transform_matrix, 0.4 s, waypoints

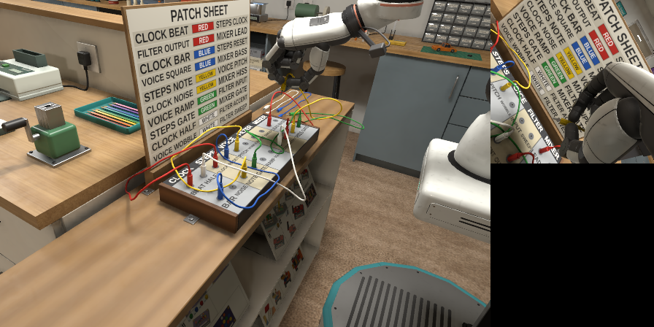R 539 97 183, 36 -21 -91, 89 38 26, 0, tips 25 54 155, 27 79 157, 9 64 89, -14 61 80, -31 59 72. Base. Camera 245 830 421, 40 -76 -51, -87 -50 6
matrix: -0.294 0.885 0.361 0.539 0.899 0.384 -0.210 0.097 -0.325 0.263 -0.909 0.183; gripper: 0.000; thumb: 0.025 0.054 0.155; index: 0.027 0.079 0.157; middle: 0.009 0.064 0.089; ring: -0.014 0.061 0.080; little: -0.031 0.059 0.072
base: 0.000 0.000 0.000

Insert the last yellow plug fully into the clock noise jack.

matrix: -0.355 0.843 0.403 0.536 0.801 0.497 -0.334 0.223 -0.482 0.204 -0.852 0.183; thumb: 0.025 0.063 0.151; index: 0.028 0.070 0.152; ring: -0.014 0.062 0.080
